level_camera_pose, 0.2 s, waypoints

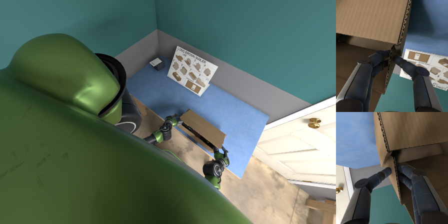R 362 806 135, 27 51 82, -90 -17 40, 0, tips 0 -8 143, 12 7 146, -12 7 145. L 111 811 341, 74 52 43, -58 17 80, 0, tips 0 10 144, 12 -6 146, -12 -6 146. Base. Camera 1778, 0 90 44, 100 0 0
R590702284527551582410483540000t500500500i500500500m500500500 L528703335574552543442517580000t500500500i500500500m500500500 B500500500

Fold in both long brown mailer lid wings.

R590703284527551582410483540002t500497500i500503499m500503500 L528703335574551543443517580003t500503500i500497500m500497500
